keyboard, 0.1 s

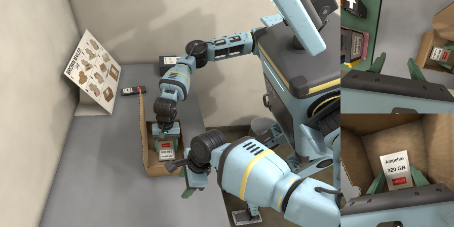R -18 780 544, 2 97 -25, -100 -1 -9, 69. L 42 647 314, -26 97 -2, -10 0 100, 60. Base. Camera 801, 0 72 70, 100 0 0

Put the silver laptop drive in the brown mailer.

R> z17
